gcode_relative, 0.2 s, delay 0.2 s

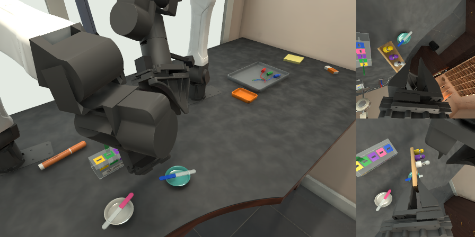R 300 -5 142, -22 55 -81, 23 83 50, 8. L 287 81 159, 58 -14 -80, 78 36 51, 20. Camera 623 -146 447, -66 43 -61, 54 84 0

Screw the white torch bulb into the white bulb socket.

T1 G91 G1 X0.0 Y0.0 Z0.0 A0.0 B0.0 C0.0 S0.0
T2 G91 G1 X-0.6 Y0.5 Z-0.5 A-6.2 B11.8 C13.0 S19.8
